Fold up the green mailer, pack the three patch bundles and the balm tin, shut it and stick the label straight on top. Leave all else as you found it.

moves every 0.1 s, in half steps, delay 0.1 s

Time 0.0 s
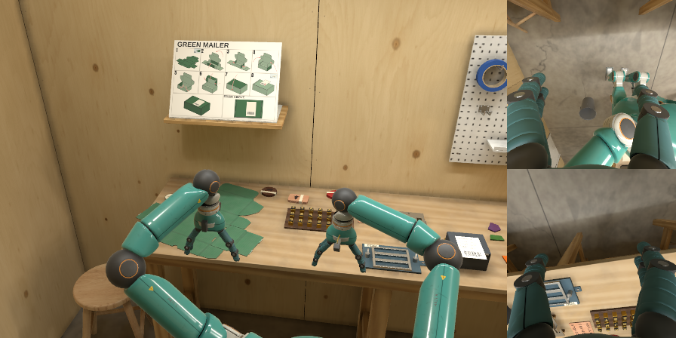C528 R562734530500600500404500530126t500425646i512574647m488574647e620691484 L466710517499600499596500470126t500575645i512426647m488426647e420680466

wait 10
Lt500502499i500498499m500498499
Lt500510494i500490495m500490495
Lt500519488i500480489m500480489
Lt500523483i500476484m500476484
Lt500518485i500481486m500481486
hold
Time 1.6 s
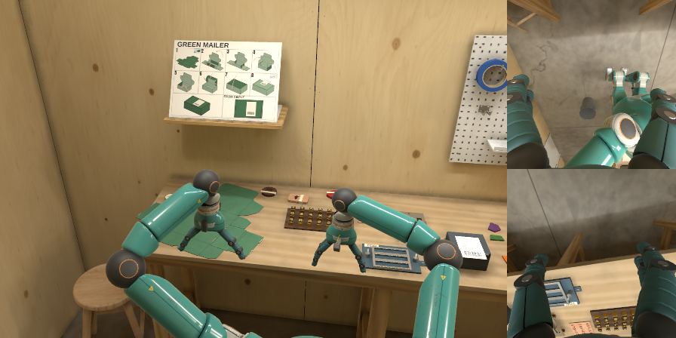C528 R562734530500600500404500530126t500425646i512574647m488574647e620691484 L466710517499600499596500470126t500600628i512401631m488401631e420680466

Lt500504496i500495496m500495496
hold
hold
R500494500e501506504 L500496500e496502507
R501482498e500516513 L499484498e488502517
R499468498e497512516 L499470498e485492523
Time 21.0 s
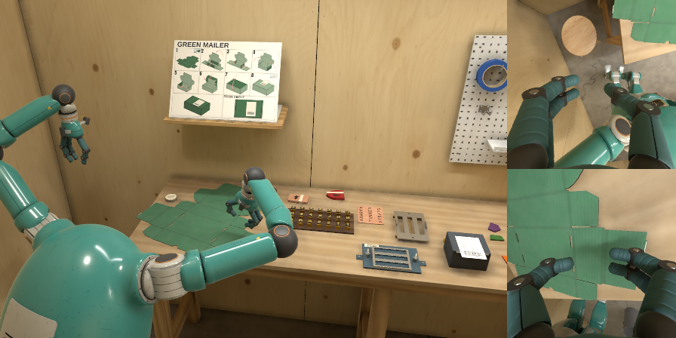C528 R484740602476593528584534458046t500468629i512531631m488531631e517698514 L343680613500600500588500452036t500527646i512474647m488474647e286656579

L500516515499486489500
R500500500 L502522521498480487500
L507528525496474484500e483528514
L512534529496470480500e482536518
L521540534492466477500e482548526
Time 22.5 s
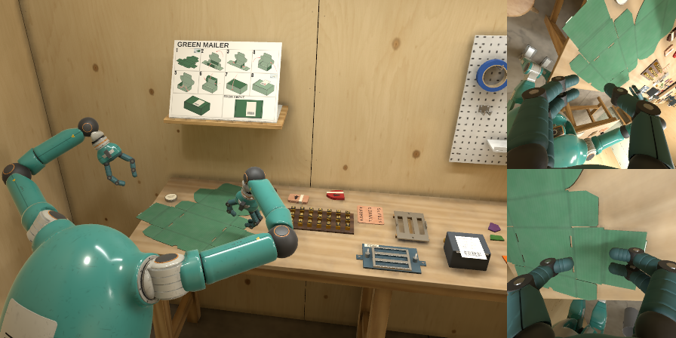C528 R484740602477593528584534458046t500468629i512531631m488531631e517698513 L384712629554582481580458543036t500527646i512474647m488474647e293694610

Re500500500 L600536480467482505500e570514544
L597534475470484510500e573506541
L592534472473484513500e575494535
L588534466478486516500e577488530
Re500500500 L582532464482486519500e577480521
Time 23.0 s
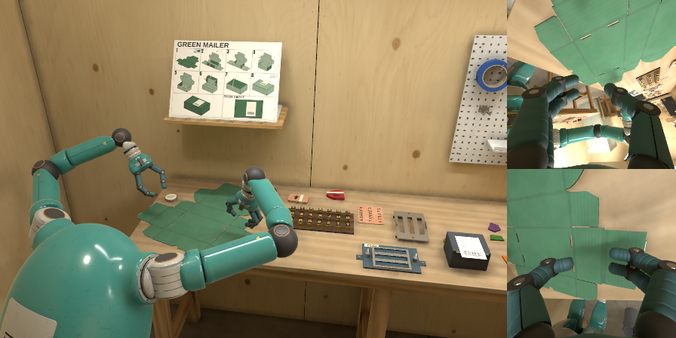C528 R484741602477593528584534458046t500468629i512531631m488531631e517698514 L411722622551579466573480565036t500527646i512474647m488474647e314695621

Re500496500 L576532464485486521500e576472517
L569532465490484520500e572470509
L560530468496484522500e572468505
L552526472498486520500e567462499
L543528475500486521500e560462495
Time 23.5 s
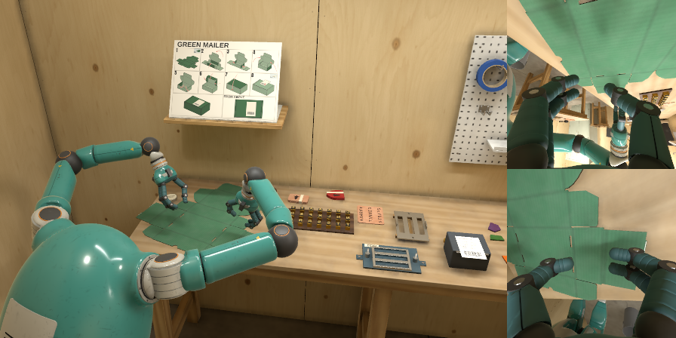C528 R484741602476593528584534458046t500468629i512531631m488531631e517698514 L431731611538585465565503576036t500527646i512474647m488474647e334686623

L537524482503484518500e554466494
L529520486505486516500e545466491
L524518491506488514500e541470489
L518516495507488512500e535470488
L516512496505490510500e526476489
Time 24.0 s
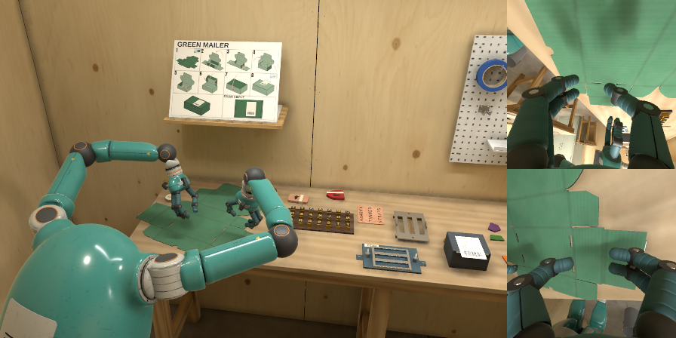C528 R484741602476593528584534458046t500468629i512531631m488531631e517698513 L438737608529591472554508584036t500527646i512474647m488474647e347678621

L511508497504492507500e521484492
L506506500503496505500e514488494
L502502501501498502500
hold
L500500500
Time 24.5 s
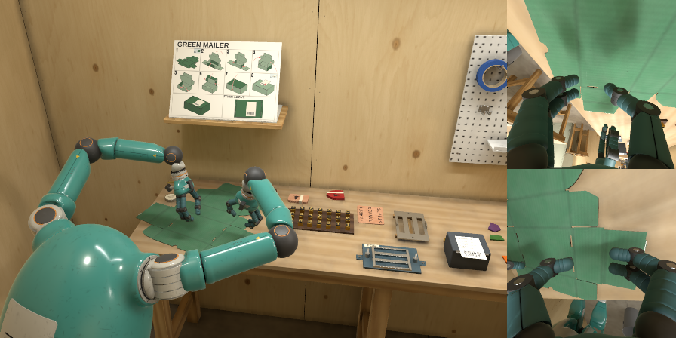C528 R484740602476593528584534458046t500468629i512531631m488531631e517698513 L440738608526594476549508587036t500527646i512474647m488474647e350675619

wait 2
R500504506 L501504502
R502510515 L505508506
R504520528 L507516511502500501500
R504530541 L510524514
R506536550 L515532519
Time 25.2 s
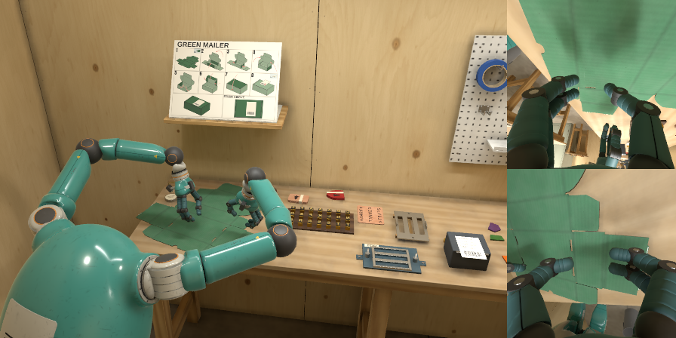C528 R485744607476593528584534458046t500468629i512531631m488531631e515701518 L442742610526594477550508587036t500527646i512474647m488474647e352677620

R505536554501500498500 L516536524
R505534552 L514532521
R505530545 L512528516
R503524532 L509518513
R502514520 L504510507
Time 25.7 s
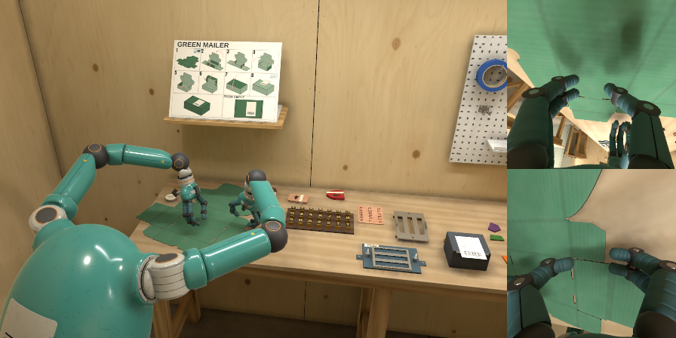C528 R486753619477593528584534458046t500468629i512531631m488531631e510705529 L445749615526594477550508587036t500527646i512474647m488474647e357682620

R501506509 L501504502501500498500
hold
hold
hold
hold
L500506500
